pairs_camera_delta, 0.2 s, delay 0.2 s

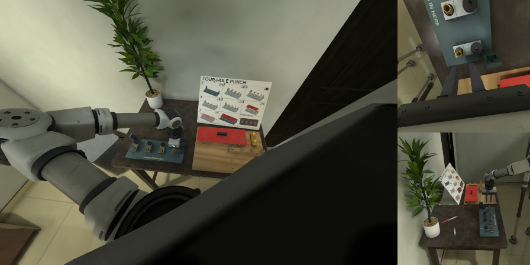R -106 79 705, 0 60 80, 10 -80 60, 22. Camera 704, 0 -60 -80

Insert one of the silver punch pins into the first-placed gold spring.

position x=+103 y=-9 z=+0 rotation rx=-0.4 ry=-0.7 rz=-0.7 grip=+3
